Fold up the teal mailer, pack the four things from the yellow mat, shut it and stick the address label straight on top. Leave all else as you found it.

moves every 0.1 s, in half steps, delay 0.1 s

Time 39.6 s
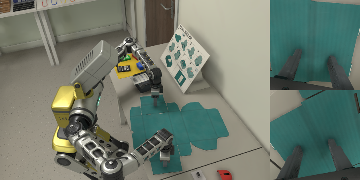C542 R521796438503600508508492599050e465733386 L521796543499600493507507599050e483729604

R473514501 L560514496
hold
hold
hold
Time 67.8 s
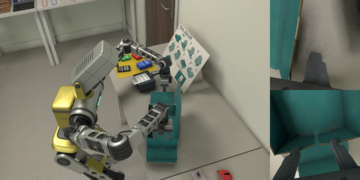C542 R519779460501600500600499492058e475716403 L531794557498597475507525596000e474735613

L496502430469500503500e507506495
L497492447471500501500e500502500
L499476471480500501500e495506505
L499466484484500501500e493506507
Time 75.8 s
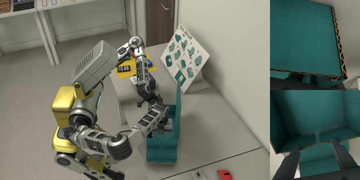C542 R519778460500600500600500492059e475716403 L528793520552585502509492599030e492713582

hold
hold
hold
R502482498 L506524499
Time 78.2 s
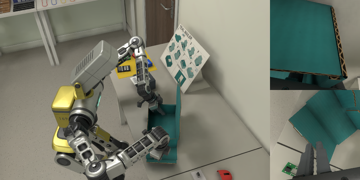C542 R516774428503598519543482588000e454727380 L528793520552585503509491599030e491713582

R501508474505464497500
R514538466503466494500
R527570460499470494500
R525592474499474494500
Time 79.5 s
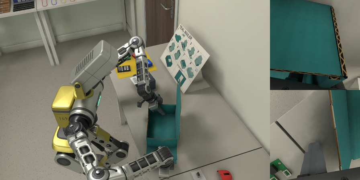C542 R520794421502597523507477597000e454735378 L528793520552585503509491599030e492713582

R506504568529502499500
R506502568533500498500
R506494550529500497500
R503480527521500498500
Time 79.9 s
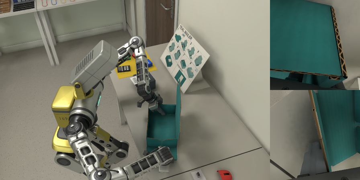C542 R521794435503590543508457590000e455738379 L528793520552585503509491599030e492713582

R503468517516500499500
R503460519518500499500
R504460525520500499522
R504468525522500500500
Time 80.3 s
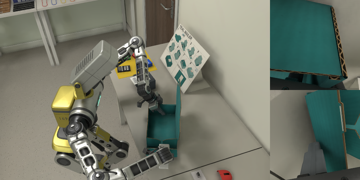C542 R521786439505583555507445583015e454738378 L528793520552585503509491599030e492713582

R505478529525500498526
R504484535529500497500
R506484548525500498511e506506503
R507482564e520492512
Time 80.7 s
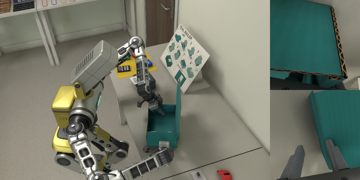C542 R522781447506571570506430571052e454740378 L528793520552585503509491599030e492713582

R508480572500498500506e533484520
R506486568492500501500
R507498556481500503500
R505510541471500503500
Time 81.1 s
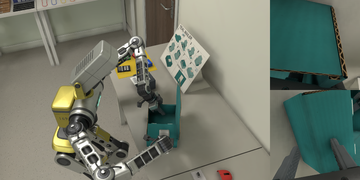C542 R523778461505576565506435575058e462736383 L528793520552585503509491599030e492713582

R504520525465502500500
R502524511464504496500
R504524501465506492495
R502522498466508488500
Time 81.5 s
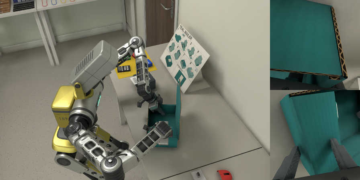C542 R523782465509590543507456590054e468729389 L528793520552585503509491599030e492713582

R503518496468508484494e510462522
R503516496469506482500
R501514496469506482492
R501512494469506482493
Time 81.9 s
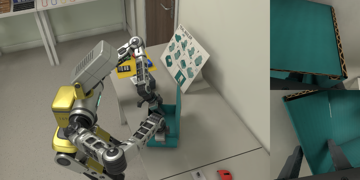C542 R523784464524595519508478597040e470721394 L528793520552585503509491599030e491713582

R501510496469504480496
R499510494472502477496
R499508494474500475500
R499508492474500477500
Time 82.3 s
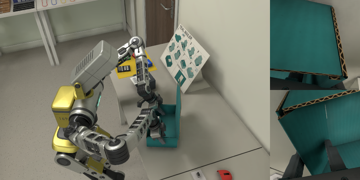C542 R523786463541591498508498600037e473716400 L528793520552585503509491599030e491713582

R501510492477500480493
R503514494482500485500
R503514492490500490484
R502514490498500498500
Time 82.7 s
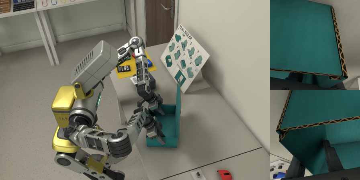C542 R523786462553584488508509599025e475714404 L528793520553585503509491599030e492713582

R499516492506500501490
R499516492512502502490
R499516492516502501490
R499516492518502501491
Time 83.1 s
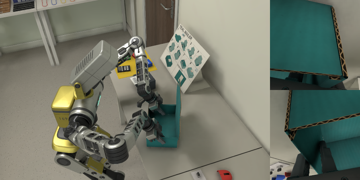C542 R523786461555584499508496600017e471717397 L528793520553585503509491599030e492713582

R499516492508500503491
R499518492487500506492
R499518492481502507493e521482532
R499516494487502506493e514488523
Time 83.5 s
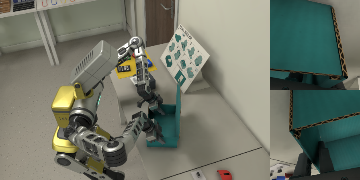C542 R523786461555584497508499600013e471716398 L528793520552585503509491599030e492713582

R501516494493500505493
R501516494497500506494
hold
hold
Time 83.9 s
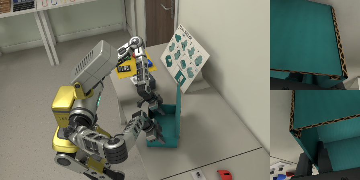C542 R523786460554584496508500600010e471715399 L528793520552585503509491599030e492713582

hold
hold
R500514498
R500514498497500504495
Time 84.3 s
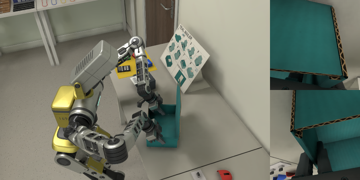C542 R523786460554584496508500600009e471715399 L528793520552585503509491599030e492713582

hold
hold
hold
hold
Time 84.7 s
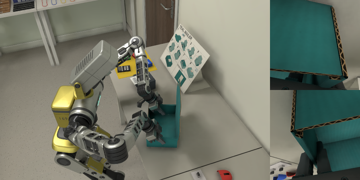C542 R523786460554584495508501600008e472715399 L528793520552585503509491599030e492713582

R500528498489500504509
R501540496483500505500
R503552494483502505509
R503558496491502507509
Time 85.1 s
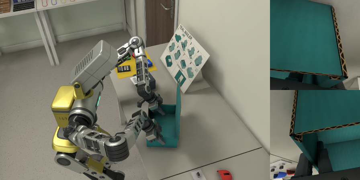C542 R523788460555583490508507599012e474715401 L528793520553585503509491599030e492713582

R501558496494500509509 L504520499
R503552496
R503540496495502505509
hold
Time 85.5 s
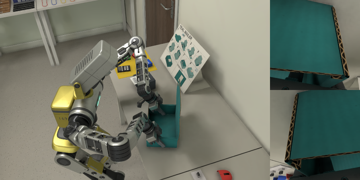C542 R523792459553584490508507599013e475717402 L528793520553585503509491599030e492713582

hold
hold
hold
hold
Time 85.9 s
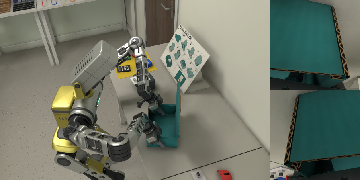C542 R523793459552585489508508599013e475717402 L528793520553585503509491599030e492713582

hold
hold
hold
hold
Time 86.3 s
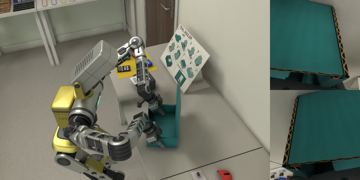C542 R523793459551585489508508599014e476717403 L528793520553585503509491599030e492713582

hold
R507530497496500497509
R507534497
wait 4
R506534499496500499516
hold
R508532501
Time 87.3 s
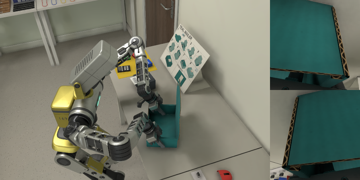C542 R523793459551585489508509599030e476717403 L528793520553585503509491599030e492713582

hold
hold
hold
hold
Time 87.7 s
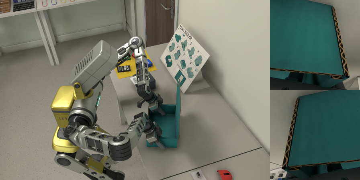C542 R523793460550586489507509599030e476717403 L528793520553585503509491599030e492713582

hold
R508506499 L504494501
R504478499498502498500 L502468500500498500500
R496438499503504507500 L492436501498498512500
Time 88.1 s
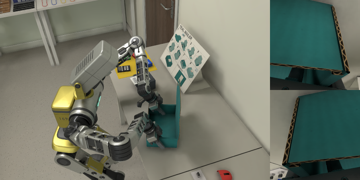C542 R523792459550586489507509599030e475716402 L528790520552585503508491599030e491712583

R482408501509504520500 L479416502494498523500
R484402497509504516500 L482408511495498517500
R495410491507506505500e464464484 L490414525
R499436482514514500500 L490442557498498502500
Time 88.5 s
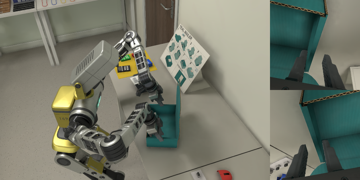C542 R520771458541591493510504599030e467708399 L525771523542591501508495600030e483705590

R501462474521522498500 L485474589497494504500e443512581
R503480470525524498500 L480496604497490508500e436528586
R502484468526526501536 L478504604494486509540e435542584
R500486465528526503500 L478508604494484509540
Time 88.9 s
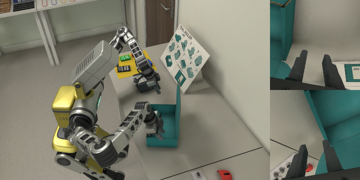C542 R520765453541591501525488596030e462709392 L521767541538592501503498600030e473708604

R502488464528526503500 L480508604496484511540
R502488464526526504500 L480506604496484511510
R500488465525524506500 L478506606496482511500
R500486465527524507500 L478508606496482511500
